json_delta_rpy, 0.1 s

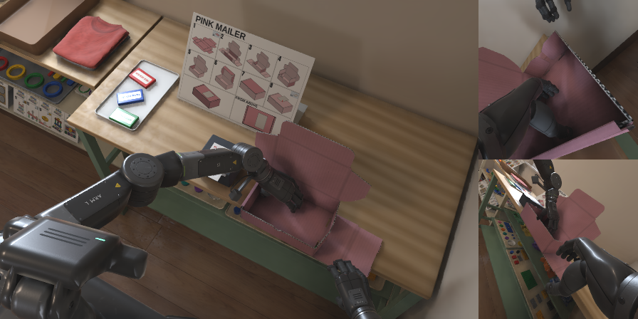R 412 -325 802, 36 27 -90, 68 58 44, 65, tips 15 7 124, 21 87 126, 4 87 125, -13 87 122, -27 88 110. L 580 -86 757, 18 -1 -98, 1 100 -1, 83, tips 16 1 125, 20 -96 125, 4 -96 126, -12 -97 121, -27 -96 107. Base. Camera -8 -250 1924, 48 24 -84, 47 -88 1

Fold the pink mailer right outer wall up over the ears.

{"right": {"position": {"x": 0.7, "y": 1.4, "z": -18.5}, "rotation": {"roll": 0.1, "pitch": -2.3, "yaw": -3.0}}, "left": {"position": {"x": 0.0, "y": 0.5, "z": 0.1}, "rotation": {"roll": 0.5, "pitch": -0.2, "yaw": -0.3}, "grip": 0.70}}
